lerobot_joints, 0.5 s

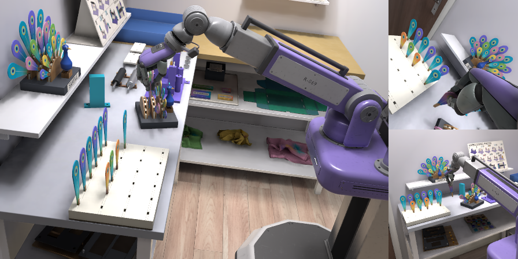R joints -10 112 96 -1 -74 -8, 686 117 177, 3 -11 -99, 96 28 0, 0, tips 15 42 122, 23 55 121, 7 54 122, -8 29 64, -17 31 56. Torso joints 493. Base. Camera 535 1206 698, 1 -86 -51, -99 -7 11
{"j1.pos": -10.0, "j2.pos": 111.8, "j3.pos": 95.7, "j4.pos": -1.5, "j5.pos": -74.4, "j6.pos": -8.3, "grip.pos": 0, "thumb_x.pos": 15.1, "thumb_y.pos": 42.1, "thumb_z.pos": 121.5, "index_x.pos": 22.9, "index_y.pos": 54.5, "index_z.pos": 121.1, "middle_x.pos": 6.5, "middle_y.pos": 54.0, "middle_z.pos": 122.4, "ring_x.pos": -7.8, "ring_y.pos": 29.1, "ring_z.pos": 63.6, "little_x.pos": -17.2, "little_y.pos": 31.2, "little_z.pos": 56.1, "t1.pos": 493.4, "forward.pos": 0.0, "left.pos": 0.0, "turn_left.pos": 0.0}

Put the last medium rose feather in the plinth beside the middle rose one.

{"j1.pos": 2.8, "j2.pos": 112.7, "j3.pos": 94.4, "j4.pos": 7.5, "j5.pos": -75.8, "j6.pos": -29.4, "grip.pos": 0, "thumb_x.pos": 16.5, "thumb_y.pos": 54.8, "thumb_z.pos": 116.2, "index_x.pos": 22.3, "index_y.pos": 48.8, "index_z.pos": 119.4, "middle_x.pos": 5.8, "middle_y.pos": 47.5, "middle_z.pos": 119.3, "ring_x.pos": -8.0, "ring_y.pos": 29.4, "ring_z.pos": 62.3, "little_x.pos": -16.7, "little_y.pos": 31.2, "little_z.pos": 56.9, "t1.pos": 493.3, "forward.pos": 0.1, "left.pos": -0.1, "turn_left.pos": 0.0}
